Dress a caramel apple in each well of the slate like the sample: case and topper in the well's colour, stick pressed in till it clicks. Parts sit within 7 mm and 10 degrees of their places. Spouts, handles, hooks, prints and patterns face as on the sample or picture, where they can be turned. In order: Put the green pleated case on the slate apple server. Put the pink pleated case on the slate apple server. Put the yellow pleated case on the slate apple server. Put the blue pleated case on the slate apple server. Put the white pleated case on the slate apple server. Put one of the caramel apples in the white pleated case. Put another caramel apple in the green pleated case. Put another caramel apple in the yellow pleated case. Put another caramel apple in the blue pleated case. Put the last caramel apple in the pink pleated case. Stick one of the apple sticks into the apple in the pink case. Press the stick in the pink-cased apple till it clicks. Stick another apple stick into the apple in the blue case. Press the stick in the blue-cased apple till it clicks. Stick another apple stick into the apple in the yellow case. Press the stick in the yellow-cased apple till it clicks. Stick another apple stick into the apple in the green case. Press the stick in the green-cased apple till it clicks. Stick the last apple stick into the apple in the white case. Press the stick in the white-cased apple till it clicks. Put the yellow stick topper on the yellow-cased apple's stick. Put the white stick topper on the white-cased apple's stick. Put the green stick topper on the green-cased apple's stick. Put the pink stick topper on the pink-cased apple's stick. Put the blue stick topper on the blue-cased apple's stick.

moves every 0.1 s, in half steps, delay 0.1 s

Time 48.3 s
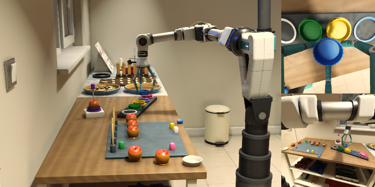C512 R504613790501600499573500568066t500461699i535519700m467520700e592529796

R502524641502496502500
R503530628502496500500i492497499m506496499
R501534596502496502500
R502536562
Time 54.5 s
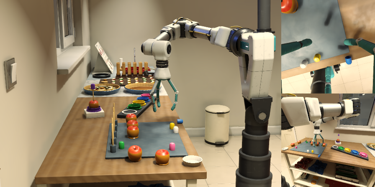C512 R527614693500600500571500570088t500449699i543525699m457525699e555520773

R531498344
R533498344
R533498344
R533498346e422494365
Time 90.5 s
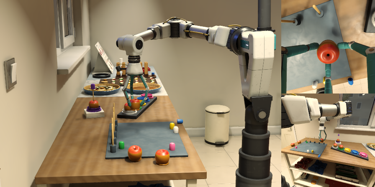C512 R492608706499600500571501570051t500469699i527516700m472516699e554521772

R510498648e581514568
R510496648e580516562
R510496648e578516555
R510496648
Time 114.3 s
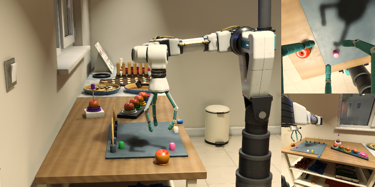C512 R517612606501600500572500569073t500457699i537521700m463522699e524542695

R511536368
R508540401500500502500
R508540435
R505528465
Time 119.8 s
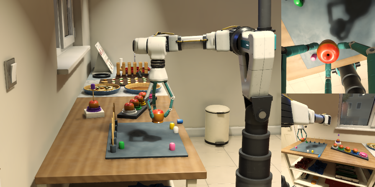C512 R517605642499600499573501569051t500468699i527516699m473516699e527538730

R499498649
R499498649
R499498649
R499498649
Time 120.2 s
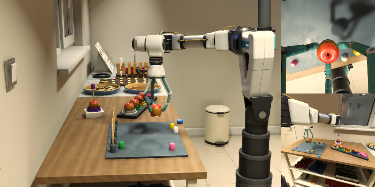C512 R516605666499600500573501569051t500468699i528516699m473516699e537538752

R497498649
R497498649
R497498649502502500500
R499496649
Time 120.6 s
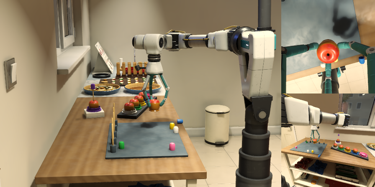C512 R515605689500600500573501569051t500468699i528516699m473516699e551538771

R499496649i489494498m509494498
R499496649
R499498649
R499498651
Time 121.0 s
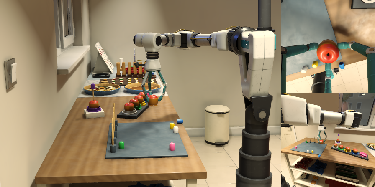C512 R514605713500600500573500568051t500468699i527516700m473516699e567538784

R499496651
R499496651
R499496649502502500500
R499498649
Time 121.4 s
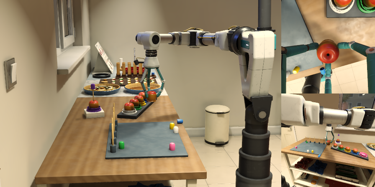C512 R513605737500600500573500568051t500468699i527516700m473516699e583536792

R497496649
R497496649
R497496649
R499496651
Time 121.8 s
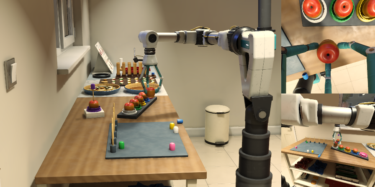C512 R512605760500600500574500568051t500468699i527516700m473516699e594535796

R499496651
R499496651
R499496649
R499496649500502500500
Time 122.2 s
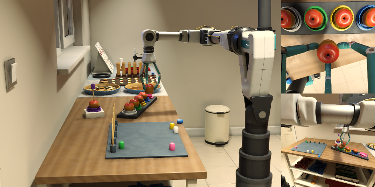C512 R512605784500600500574500567051t500468699i527516700m473516699e600534798

R499496649
R499496649
R499496649
R499498649e469500495
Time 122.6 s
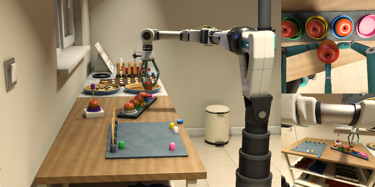C512 R511605808500600499574500567051t500468699i527516700m473516699e600535798

R498502647e457500490
R498508645e442502486
R499526631e434506482
R501544608e434516478
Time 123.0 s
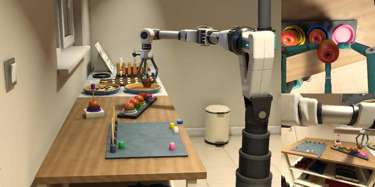C512 R510607831500600499574501567051t500468699i527516700m473516699e593535796

R501554570
R502552536504502502500
R503536512
R504518502
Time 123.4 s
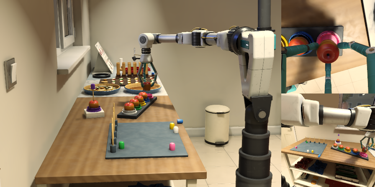C512 R510616840500600500575500566051t500468699i527516700m473516699e588537794

hold
hold
hold
hold
hold
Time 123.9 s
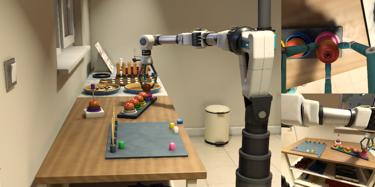C512 R510617840500600500575500566051t500468699i527516700m473516699e588537794

hold
R503494494
hold
R503494494t500507499i490493497m510495497
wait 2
R503508494
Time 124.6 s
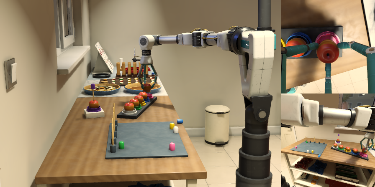C512 R510617840500600500575500566051t500468699i528515700m473516699e588537794

R503520494
R504534496
R502540496
R502538496
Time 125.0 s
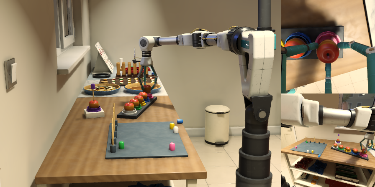C512 R510620840500600500575500566051t500468699i528515700m473516699e588539794

R504532496t500505499i492496498m507496499
Rt500502500i497499500m502499500
Rt500499500i501500500m499500500
R504500498t500499500i501500500m499500500
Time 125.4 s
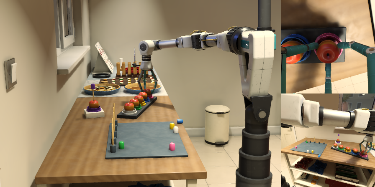C512 R510626840500600500575500566052t500467699i528516700m472516699e588540794

Rt500498500i502500500m499501500
Rt500498500i502501500m498501500
Rt500494500i505503500m495503500
Ri505504500m495503500
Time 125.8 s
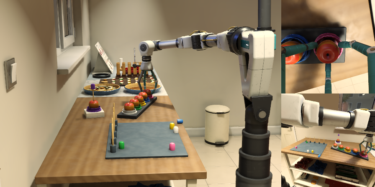C512 R510626840500600500575500566060t500463699i531517700m469518699e588540794

Rm496502500
hold
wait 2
R502478496
R501460494
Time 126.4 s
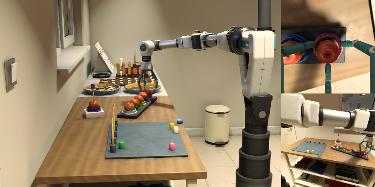C512 R510626840500600500575500566067t500460699i535520700m466520699e588540794

R498436478
R492426463
R490430455
R490442457
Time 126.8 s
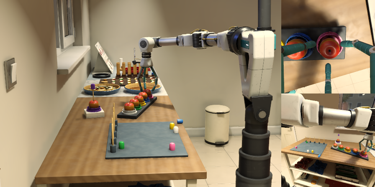C512 R509617837500600500575500566067t500460699i535520700m466520699e590537795

R495462470
hold
hold
hold
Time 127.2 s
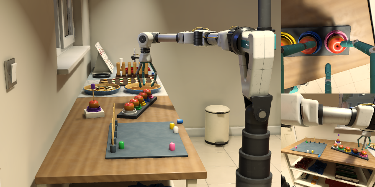C512 R508612833500600500575500566067t500460699i535520700m466520699e591536795

hold
Rt500499500m499501500
Rt500491502i507504502m492505502
Rt500474504i523513504m477513504
Rt500463502i537521501m463521502
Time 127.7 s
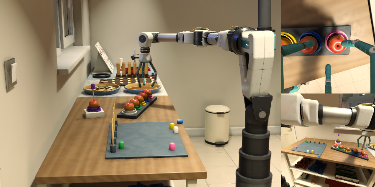C512 R508612833500600500575500566093t500446702i545526703m455526702e591536795

Rt500462498i537521497m463521497
Rt500472496i524514496m476514496
hold
Rt500495499
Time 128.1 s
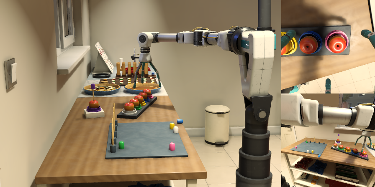C512 R508612833500600500575500566175t500405699i583548700m417548700e590536795

hold
R502494496t500503500i498499500m503498500
R501480492t500509500i493496500m508496500
R498464482t500512500i490494500m510494500
R492456463t500512500i491495500m510494500
R486458441t500512500i491495500m510494500
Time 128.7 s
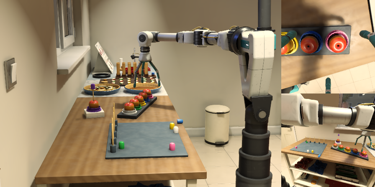C512 R507609831500600500575500566157t500416700i574543700m427542700e591535795

R478466424t500512500i491495500m510494500
R478472416t500512500i491495500m510494500
R475478412t500512500i491495500m510494500
R475480412t500512500i491495500m510494500
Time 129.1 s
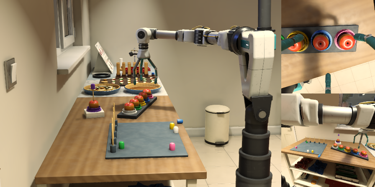C512 R504604821500600501575500566127t500432700i562536700m440535700e591535795

R475484410t500512500i491495500m510494500
R475486410t500512500i491495500m510494500
R477490410t500512500i491494500m510494500
R477492410498500500500t500512497i491494500m510494500e475498492
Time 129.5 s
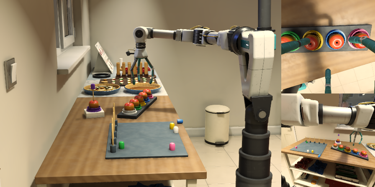C512 R500602807500600501575500566096t500449700i550529700m453527700e589535794

R475494410t500512486i490494500m510494494
R475494410t500512475i490494496m511494483
R475496410t500512474i490494486m510494473
R475498410t500511484i490494474m509495476
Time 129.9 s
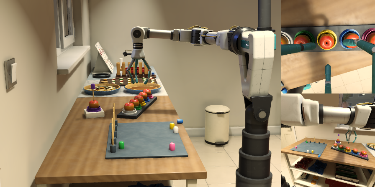C512 R496602793500600500575500566061t500467678i536521697m469517686e585534793

R475498408t500510494i490495474m508495487
R475498410t500509499i491495484m508495496
R475496410t500505500i492495494m509495499
R475496410t500505500i492495499m505498499
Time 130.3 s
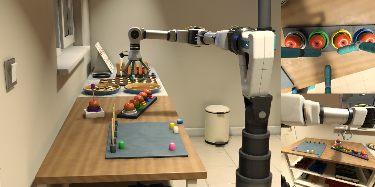C512 R491602780500600500575500566032t500480667i522513668m481511668e579535791

R475496410i495498500m504498500
R475496410i495498500
R477496410t500502499i498499499m502499499e455500476
R477496410t500504498i496498498m504498498e453498474
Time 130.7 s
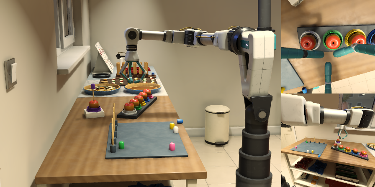C512 R487602766500600500575500566020t500484667i515509668m486508668e573536787

R475496410t500500501i499499500m501500500
R475498410t500498501
R475498410t500498501
R475498410
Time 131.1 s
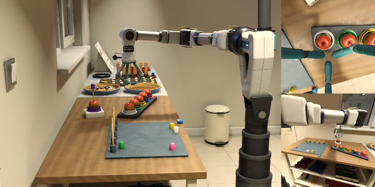C512 R483602752500600500575500566018t500485668i513508667m487508667e565535783

R475496410m499500500
R475496410
R475496410
R475498410
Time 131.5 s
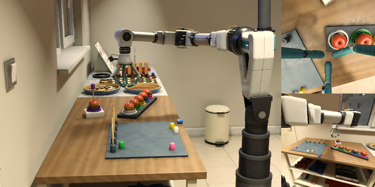C512 R479602739500600500575500566018t500484668i513508667m487508667e558536777

R475498410
R475500410
R475502410
R475506410
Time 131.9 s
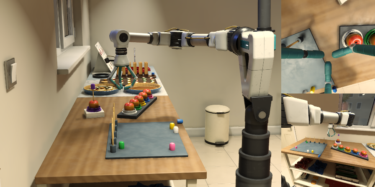C512 R474602725500600500575500566018t500484668i513508667m487508667e550537770

R475510412
R477514412
R477518414
R478520416
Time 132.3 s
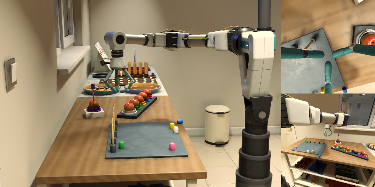C512 R470604711500600500575500566018t500484668i513508667m487508667e542538761

R481526432
R487530449
R493524471
R498512484
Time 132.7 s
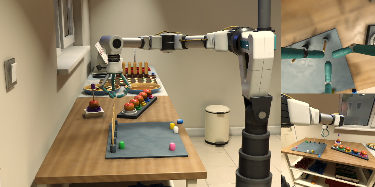C512 R467608701500600500575500566018t500484668i513508667m487508667e538540755

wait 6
R502498500
hold
hold
R502512502
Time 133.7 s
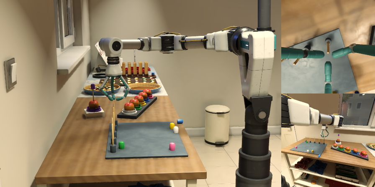C512 R467610700500600500575500566018t500484668i513508667m487508667e538540754

R502528502e500508500
R502550502
R500564500t500503500i498499500m502499500
R502568498t500502499i497499499m502499499
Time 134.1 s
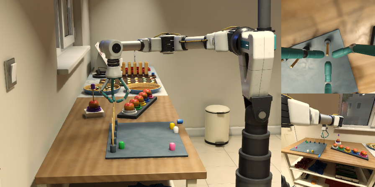C512 R467614701500600500575500566018t500485668i513508667m487508667e538542754

R502564498t500502500i498499500m501499500
R502554498t500502499i498499499m502499499
R502542498t500503499i497498499m503498499
Rt500500501i500500501m500500501
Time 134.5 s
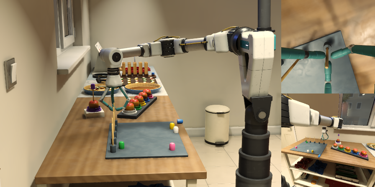C512 R467625701500600500575500566012t500488667i510506667m489506667e538546754

R504512498
Rt500498501
Rt500503500i498498500m502499500
R502498498t500505500i496497500m504497500
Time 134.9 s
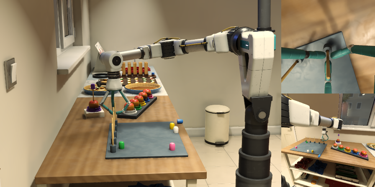C512 R467627701500600500575500566012t500487668i510506668m489506668e539547754

Rt500505500i496497500m504497500
Rt500505500i495498500m504498500
Rt500501499i499500499m501500499
Rt500503497i496498497m504498497
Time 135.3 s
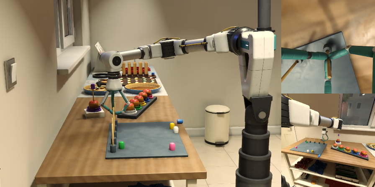C512 R467627701500600500575500566003t500493668i506504668m492504668e538547754

hold
hold
R502480498t500502499
R502462498
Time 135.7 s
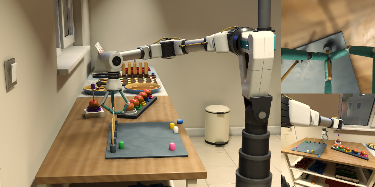C512 R467627701500600500575500566002t500493667i506504667m493504667e538547754

R502442498
R504430502
R510416519
R516406543
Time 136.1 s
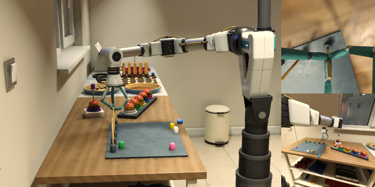C512 R467619701500600500575500566002t500493667i506504667m493504667e539543755

R526416576
R534430603
R542446624
R545454634
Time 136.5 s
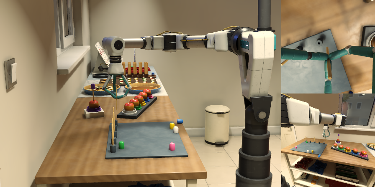C512 R470607712499600500575501566002t500493667i506504667m493504667e546538765

R548462638
R548468638
R548476640
R548480640
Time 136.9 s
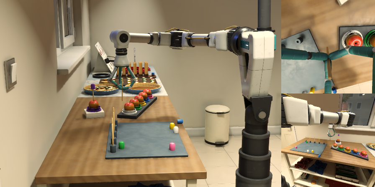C512 R477601734499600500575501566002t500493667i506504667m493504667e558536777

R548486640
R548490640
R548494642
R548496642
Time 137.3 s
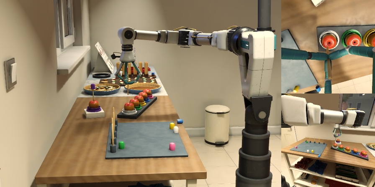C512 R484600757500600499575501566002t500493667i506504667m493504667e570535786

R548496642e568492536
R548496642502500500500e561492530
R548496642e559492526
R548498642
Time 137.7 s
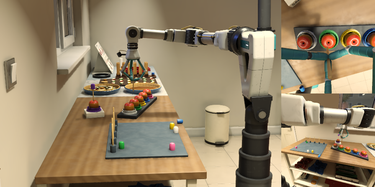C512 R491599779500600499575501566002t500493667i506504667m493504667e581534791

R548498642
R548496642
R548498642
R548500642
